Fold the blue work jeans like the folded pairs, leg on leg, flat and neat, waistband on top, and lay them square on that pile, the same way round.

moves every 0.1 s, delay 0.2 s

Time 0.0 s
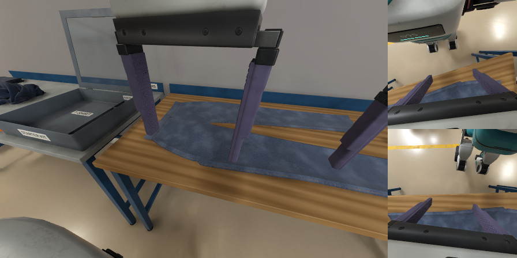C536 R581547282500600500408500540128e616493216 L500534288500600500408500539128e426480292 E524536

hold
E491500
E468501
E436502
E403503
E377504
E363505
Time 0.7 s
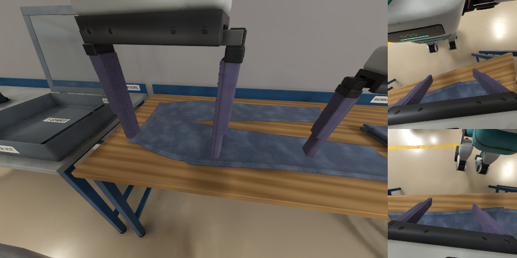C536 R571547294500600500403500524128e616493235 L490534287500600500403500524128e416480279 E515536

E362505
E375504
E401503
E436502
hold
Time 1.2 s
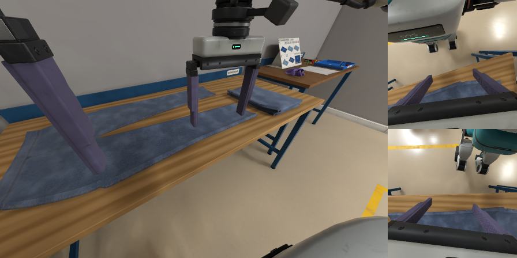C538 R512547323500600500411500455128e584492307 L455534264500600500411500455128e404480210 E474538

hold
hold
hold
hold
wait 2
B500500497
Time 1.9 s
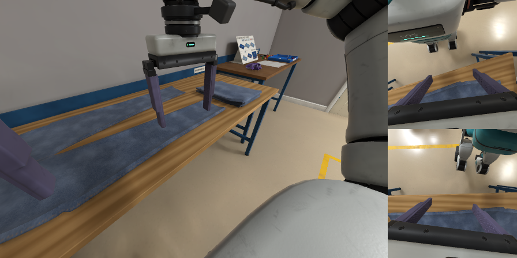C538 R496547323500600500419500441128e570492319 L449533256500600500419500441128e408479194 E465538

B500500490
B500500480
B500500470
R501500500 B500500461
B500500453
L501500501 B500500445
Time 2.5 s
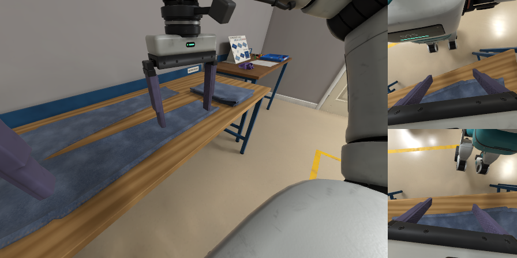C538 R496547323500600500419500441128e570492319 L450533256500600500419500441128e408479195 E465538

B500500438
R501500500 B500500433
B500500428
B500500424
B500500422
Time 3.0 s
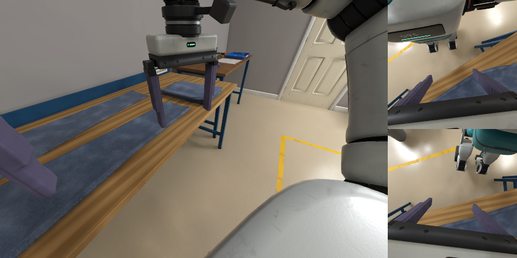C538 R496547323500600500419500441128e570492319 L450533256500600500419500441128e408479195 E465538

B500500421
B500500420
B500500421
B500500424
B500500427
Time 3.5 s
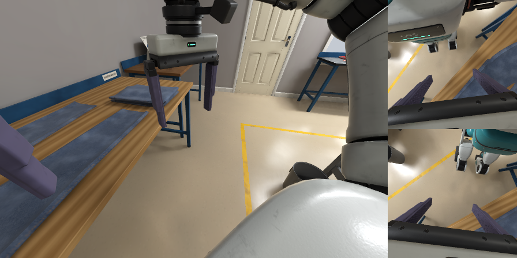C538 R496547323500600500419500441128e570492319 L450533256500600500419500441128e408479195 E465538

R500500500 B500500431
B500500436
B500500443
B500500451
R499500500 B500500459
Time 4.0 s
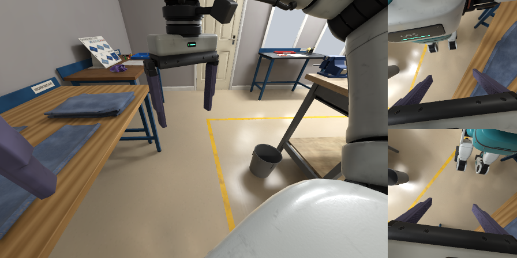C538 R496547323500600500419500441128e570492319 L450533256500600500419500441128e408479195 E465538

B500500467
B500500476
L499500499 B500500485
R499500500 B501500494
B510500500
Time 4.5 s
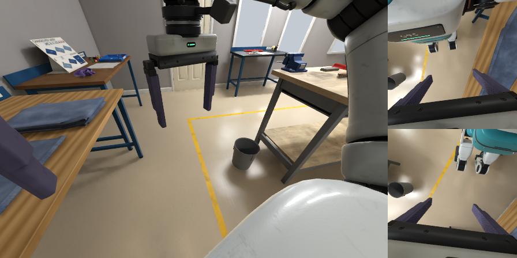C538 R496547323500600500419500441128e570492319 L450533256500600500419500441128e408479195 E465538

B526500501
B541500500
B549500500
B550500500
B544500500
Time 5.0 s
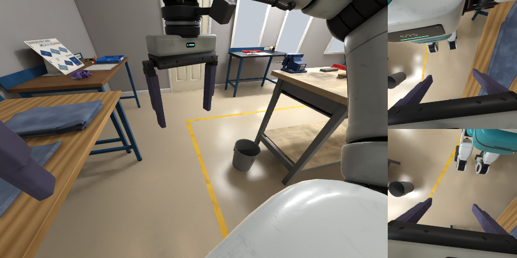C538 R496547323500600500419500441128e570492320 L449533256500600500419500441128e408479195 E465538

B531500500
B514500500
B503500503
B500500510
B503500519
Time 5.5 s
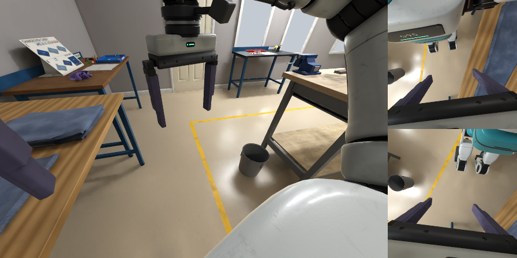C538 R496547323500600500419500441128e570492319 L450534256501600500419500441128e408479194 E465538

B507500527
R499500500 B510500535
B512501543
L499500499 B513501551
R499500500 B515501557
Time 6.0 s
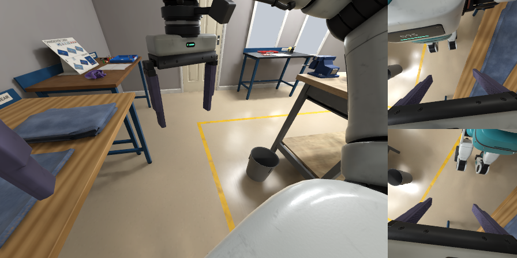C538 R496547323500600500419500441128e570492319 L449533256500600500419500441128e408479194 E465538

B516501563
R499500500 B518501568
B519501572
B520501575
B520501578
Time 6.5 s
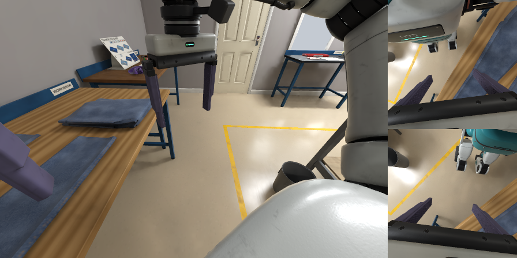C538 R496547323500600500419500441128e569492319 L449533256500600500419500441128e408480194 E465538

B520502580
B521502581
B521502581
B521501581
B520501579
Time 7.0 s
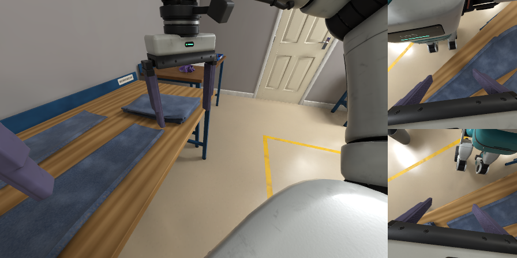C538 R496546323500600500419500441128e569492319 L449533256500600500419500441128e408480194 E465538

B519501576
B518502572
B517501567
B516501562
B515501556
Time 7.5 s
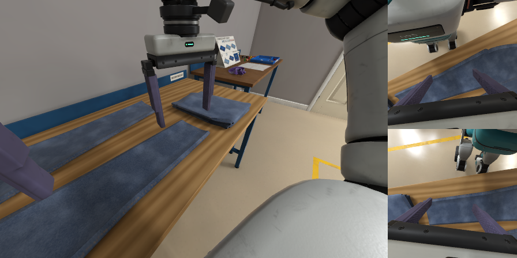C538 R496547323500600500419500441128e569492319 L449533256500600500419500441128e408480194 E465538

B513501550
B511500543
R501500500 B509500535
B507500527
R501500500 B505500519
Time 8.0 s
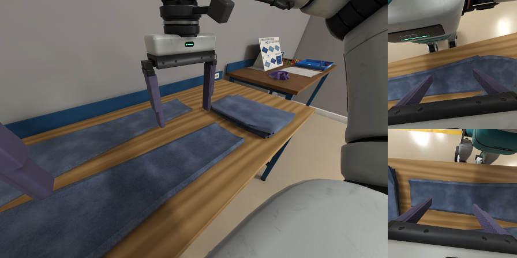C538 R496546323500600500419500441128e570492319 L449533256500600500419501441128e408480194 E465538

L501500500 B503500510
R501500500 L501500501
hold
hold
hold
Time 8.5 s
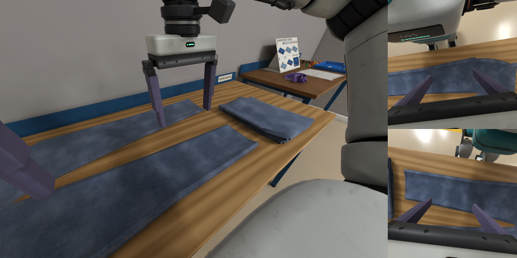C538 R496547323500600500419500441128e570492319 L450533256500600500419500441128e408479194 E465538

E501500
E516501
E545502
E577504
E601506
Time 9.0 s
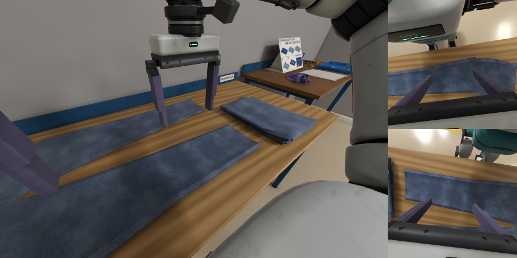C538 R499547323500600500417500444128e573492317 L450533258500600500417500444128e407479198 E467538

E607506
E593505
E563504
hold
hold
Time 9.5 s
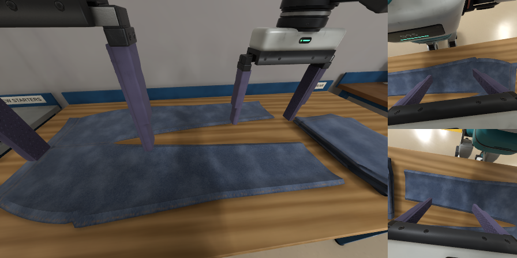C539 R545546313500600500400500491128e607492272 L471533280500600500400500491128e404479248 E496540

hold
hold
hold
hold
R504501508501507501500 L495502509501493499500
R508502516503514503500 L489504519503486497500
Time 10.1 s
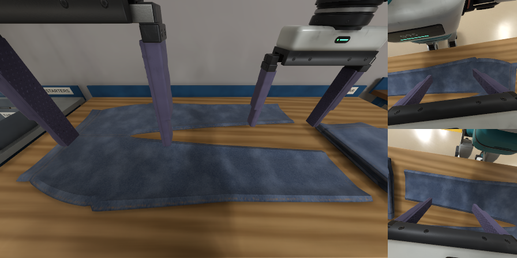C540 R552546310500600500400500498128e610492265 L475533282500600500400500498128e406479255 E500540

R509503519504516503500 L487505523503484497500
R509503518504516503500 L487505522503484497500
R510503519504516503500 L487505522504484497500e490504494
R509503519503516503500 L487505523504484497500e491503493
R509503519503516503500 L487505522504484497500
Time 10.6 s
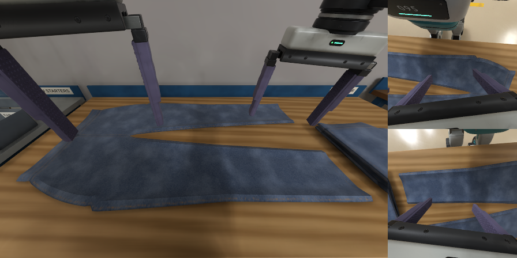C540 R556547318496600506403494524128e612493264 L469535292505600505404506473128e401481255 E500540

R510503519504516503500e503501497 L487505522504483497500
R510503518504516504500e503500496 L487506522504484497500
R510503518504516503500 L488506523504484497500e492508503
R509504519504516503500 L487506523503484497500e492511506
R509505519504516503500 L487506523503484497500e493509504
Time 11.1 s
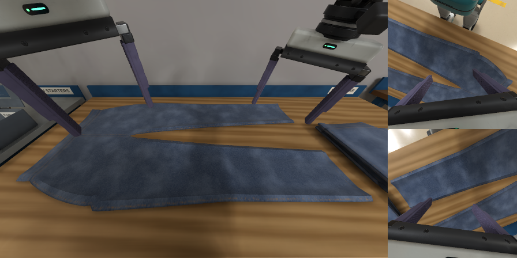C540 R561549329492599514415486551128e614494263 L462538304507599514417514445128e396484252 E500540

R510505519504516503500 L486506522504484497500
R510504519504516503500 L487507521504484498500
R510504518503516503500 L487508522503484498500
R510505519503516503500 L486507523503484497500
R510505519504516503500 L486507522504484497500
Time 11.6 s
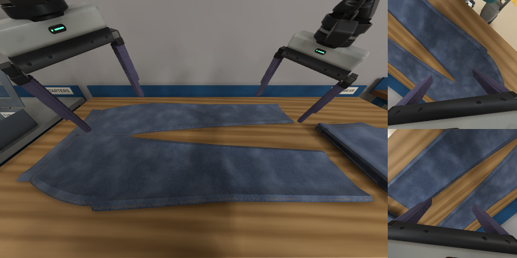C540 R566551339492597523436477573128e615496263 L454542316507597522439522424128e393488254 E500540

R510505518504516503500 L486507522504484497500
R511505518504516503500e503508505 L486507522504484497500e496508506
R510505519504516503500 L486507522503484497500
R510506519504516503500 L486508522503484497500
R511505518504516503500 L486508522504484497500
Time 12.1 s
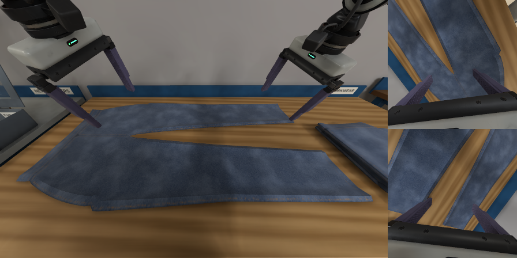C540 R571554350495595531463469588128e615498265 L446546328504595530467530411128e391491255 E500540

R511505518504516503500 L486508522504484497500
R511506518503516503482 L486508522504484497482
R510506519504516503500 L486508522504484498500
R510506519504516504478 L486508522504484497478
R510506518504515506500 L487508522504485495500
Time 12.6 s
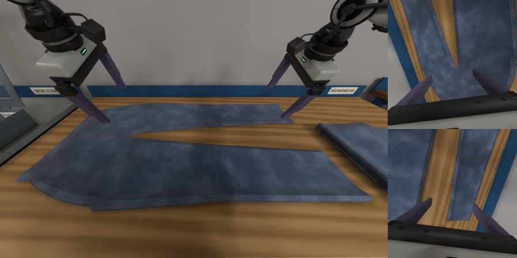C540 R577557360500592538493462592128e614500268 L438550341499593537497537407128e390494258 E500540

R510506518504513507475 L487508522504486493485
R509506518504513508500 L487508522504487491500
R509506519505513509496e505513504 L487509522504487491496e493515505
R509507518505513509500e505513504 L487509522504486491500
R510507518505513509496e503510504 L487510522505486492497
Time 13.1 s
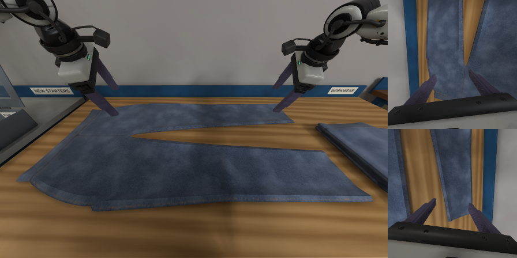C540 R582561370499589545524457587099e613502271 L430555353499590543527541413099e390497261 E500540

R509507519505513509500 L487510522505486492500
R509508519504514509497 L487510522505487491496e496513507
R510508519504514509500 L487510522504487491500
R510508518505513509496 L486510522504486492496
R510508518505513509500 L487510522505486492500
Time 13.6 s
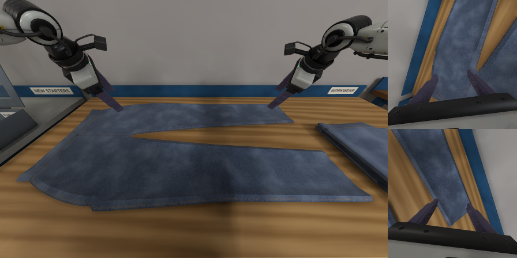C540 R587565381496585552553457574092e614508274 L423560365502586550555541428092e387503264 E500540

R510508519505513508496 L487511522505487492497
R509509519504513508500 L486511522505487491500
R510509518504514509497 L487511523504486491496
R511509518505514509500 L487511522504486492500
R511510518505513509496 L487512522505487492496
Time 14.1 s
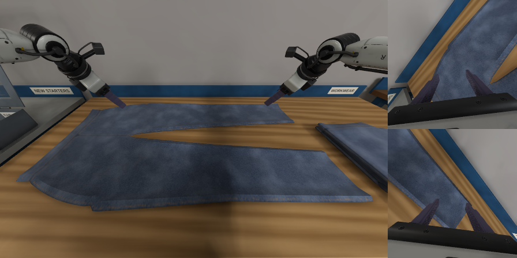C540 R592570391497580559576463554081e613512278 L415566377501582558578535449081e387508267 E500540

R510510518505513509500 L486512522505487492500
R509510519505513509496 L486512522504486491497
R510510518504513508500 L487512522505486491500
R511510518504514508496 L487513522505487492496
R510510518505514509500 L486513522504487492500
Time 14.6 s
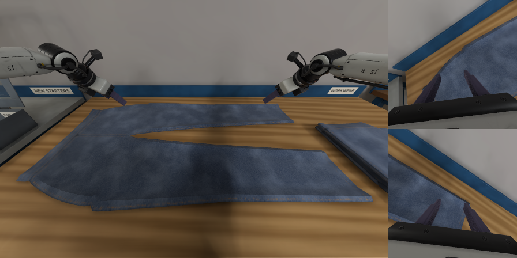C540 R598575401499575567592475529073e611517282 L407573389498577564594524474074e389513273 E500540

R511511518505513509497 L485512522504486491496
R511511518504513509500 L486513522505486492500
R511511518504514509496 L485513522505486492496
R510511519505514508500 L486514522505486492500
R510510517505512508500 L487513520504487492500
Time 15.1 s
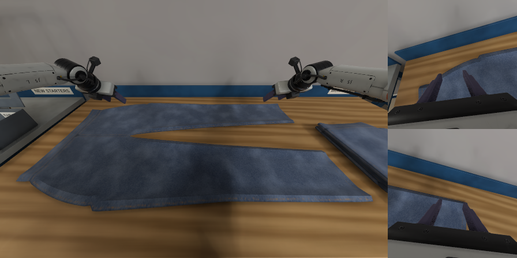C540 R603581411505570571600491503062e605523288 L399580401493572569600510501062e394520280 E500540

R507506510503507505500 L492508512502492495500
R503502504
hold
hold
hold
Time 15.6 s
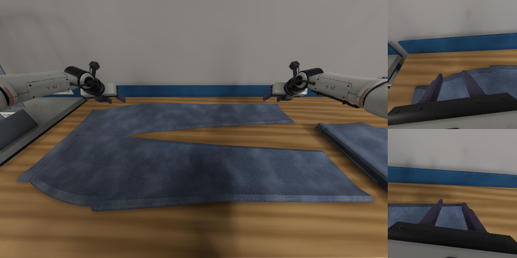C540 R607584417508567574599500488062e599530293 L395584408489570571599500516062e399526286 E500540

R501502500 L499501501501499500500
R501504501 L499503502501498500500
R500505502501499500500 L500506503500497500500
R500505503501498500500 L500506503500497500500
R501505502501498500500 L499505503500497501500
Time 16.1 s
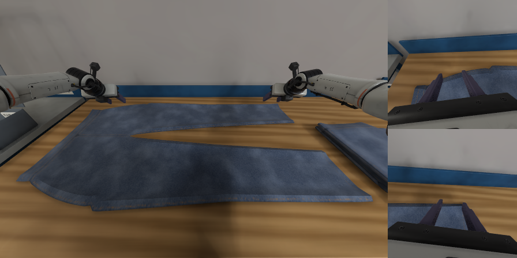C540 R607586418508567574599500489062e599530293 L395585408487569571598500518062e400526286 E500540

R500505502 L500505503500497501500
R500505502501499500500 L500505502500497500500
R500505503501498499500 L499505503500497500500
R501505502 L499505503500497500500
R500506502501499500500 L500505503500497500500
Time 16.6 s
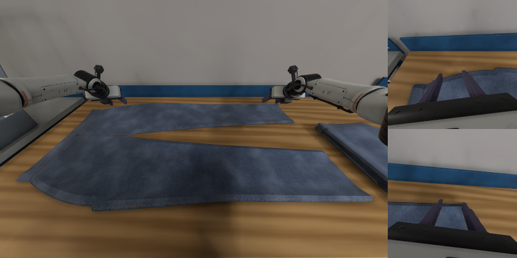C540 R607588419506565575600500492062e599533293 L394588410483569570597500524062e403527288 E500540

R499505502501498500500 L499505502500497500500
R501504502 L500504502500497500500e504507503
R501504501500499500500 L500503502
R499504501 L500504501
R500503501 L500503500
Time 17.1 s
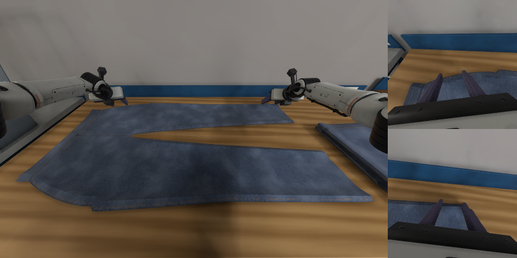C540 R607591420505565576600499494062e598536294 L394591411479569569596500529062e406530290 E500540

R500503500 L500503500
R500503500 L499504500
R500504500 L500504500
R500504500 L500503500
R500504500 L500503500
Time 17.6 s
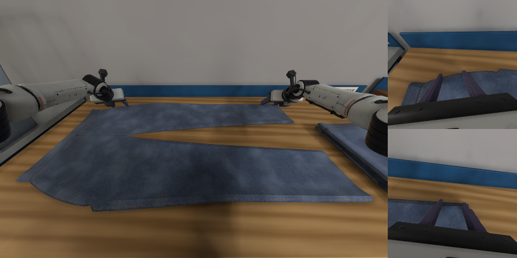C540 R607593420504564576600500495062e597538294 L394593411479569569596500529062e407531291 E500540

R500503500 L500503500
R500503500 L500504500
R500504499 L500504500
R500506500 L500505500
R500507500 L500507500
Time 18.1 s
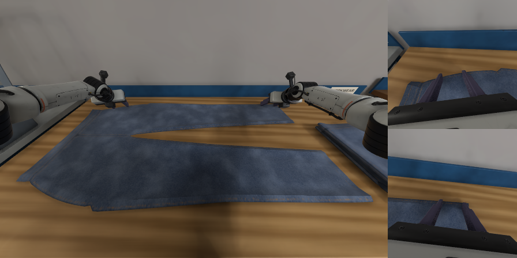C540 R607594420504564577600500495062e597539295 L394594411479569569596500529062e407532291 E500540

R500501501500500500500 L500501501500500500500
R500501500499500500500 L500501500
L500502500499500500500
hold
hold
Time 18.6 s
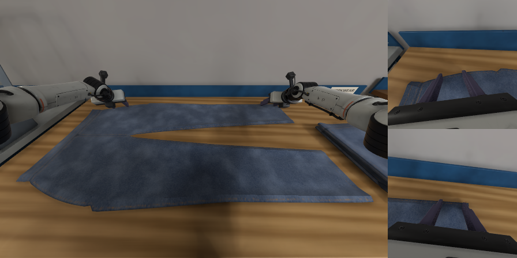C540 R607594420504564577600500495062e597539295 L394594411479569570596500529062e406532291 E500540

hold
R500502500
hold
R500503499 L500503500
R500504499
R500505500
L500504500
R500505500499500500490 L500504500499500501491
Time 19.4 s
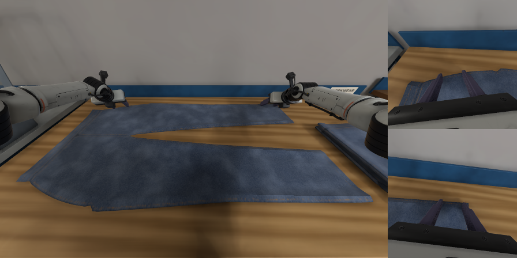C540 R607594420504564577600500495062e597539295 L394594411479569569596500529062e407532291 E500540

R499506500499500500490 L501504500
R498506500499500500490 L502504500499500500490
R497506500 L502505500499500500495
R496506500499500500490 L503505501499500500490
R496506500 L503504501
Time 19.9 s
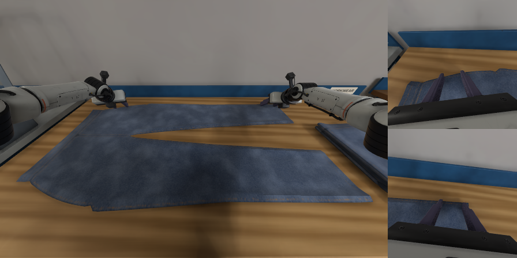C540 R607594420504563577600500495054e597539295 L395594412479569570596500529052e407532291 E500540

R496506500498500500490 L503504501499500501493
R495507500498500500490 L504505501
R494506499 L503505501499500500494
R496506499499500500490 L504505501
R496507500499499500490 L504505501499500500493
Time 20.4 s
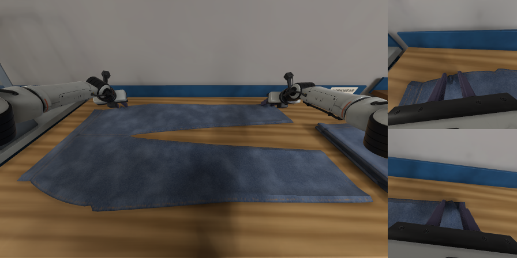C540 R605594421505564577600500494042e597539295 L396594412478569570596500529035e408532292 E500540

R497507500499500500490 L505504502
R496507500498500500490 L504504501499500500494
R497507499498500500494 L503505501
R496507499499500500490 L503504501499500500494
R497507499 L504504501
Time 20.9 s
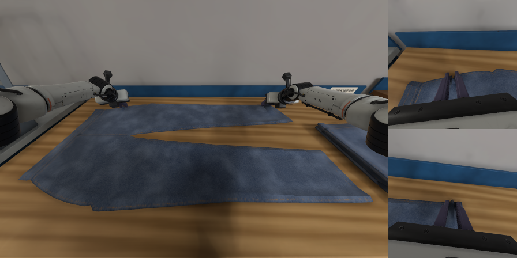C540 R604594421505564577600500494023e597538295 L398594413479569569596500529016e409533293 E500540

R497507500498500500493 L503505501499500500496
R496507500498500500494 L504505502
R498507500 L503505502
R497507500 L504505501
R496507500 L504505501
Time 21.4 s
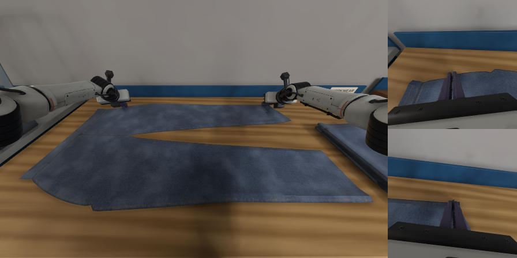C540 R602594421505564577600499494006e596537295 L399594413479569569596500529005e410533293 E500540

R496507500499499501490 L504505502500500500495
hold
L501504501
R498507499498500500500
hold
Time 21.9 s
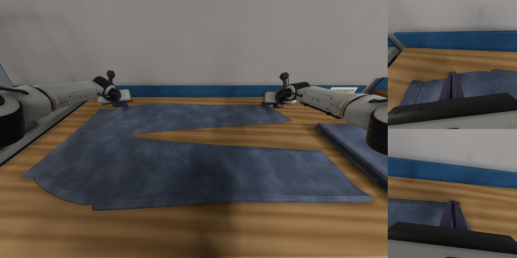C540 R601594421504563577600500495006e596537295 L400594413478569569595500530003e411533294 E500540

hold
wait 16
R498504499 L501501500
R498501498 L501498499
R499497497 L501494498
R500491495 L501490496
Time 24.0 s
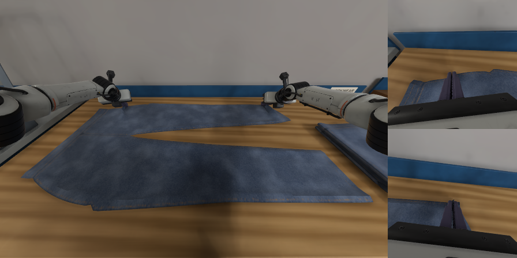C540 R601594421505564577600499495005e596537295 L400594413478569569596500530003e411532293 E500540

R500486493 L500486493
R499484490 L500484490
R500485486 L500485487
R500485482e521484484 L500486483e480489487
R500487479e524489481 L499486480
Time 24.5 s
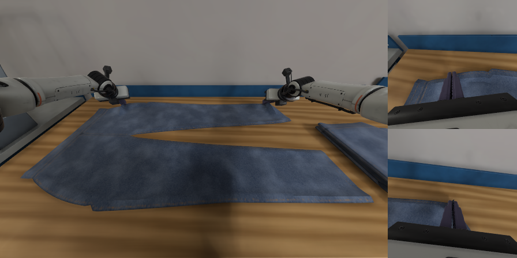C540 R601589417504564576600499495005e601530292 L401588410478569569596500529003e406527290 E500540

R500488478e523492481 L499488478
R501491480 L500491479
R500493482 L499494482e484496487
R500496485 L499496486e486501489
R500498489e510500491 L499498489e490502491
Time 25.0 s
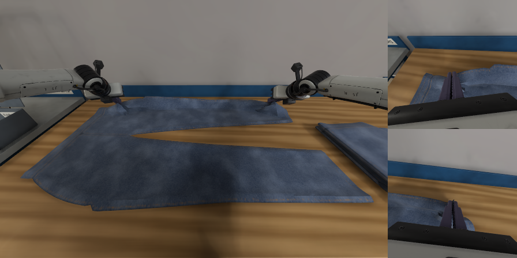C540 R601582406504564576600500495005e613523283 L401581399479569569596500529003e396520281 E500540

R501500494 L500499494
hold
R500499500
hold
hold
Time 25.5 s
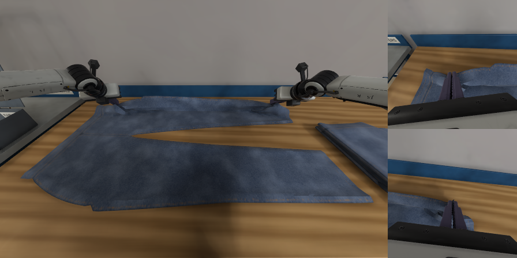C540 R601581401504565576600500495005e617523278 L401580394479569569596500529003e391520278 E500540

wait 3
R500499500 L500498500
R500494500e500494500 L500493500e500494500
R500485500e501485500 L499485500e500485500
R500478499e501479499 L499479499e500479500
R501475499e501477499 L499475499e500478499
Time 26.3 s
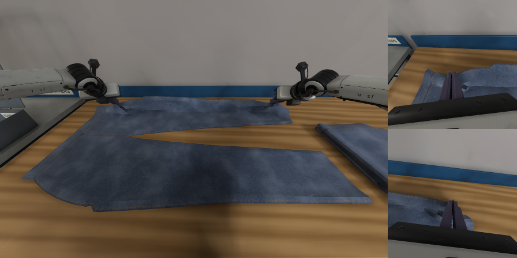C540 R601580401504565576600500495005e617524278 L401580394479569569596500529003e391521278 E500540

R501474500e500478499 L500474500e500478499
R501478500e500480500 L500478500e500479500
R500480500e500480500 L500480500e500479500
R500480500e500479500 L499479500e500479500
R500479500e500479500 L499478500e500479500
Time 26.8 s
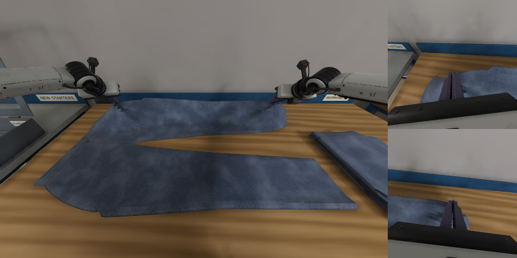C540 R601579401504565576600500495005e617523278 L401579394479569569596500529003e391521278 E500540

R500479500e500479500 L499478500e500479500
R501479500e500479500 L500479500e500479500
R501481500e500480500 L500482500e500480500
R500487500e500483500 L500487500e500483501
hold
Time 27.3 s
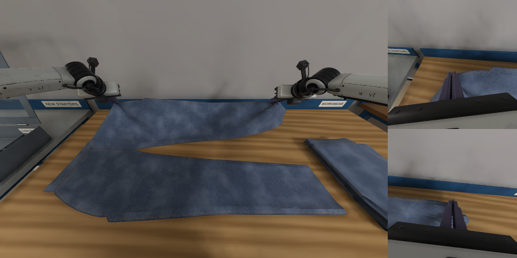C540 R601579401504565576600500495005e617523278 L401579394479569569596500529003e391521278 E500540

hold
hold
R501498499
R501498499
hold
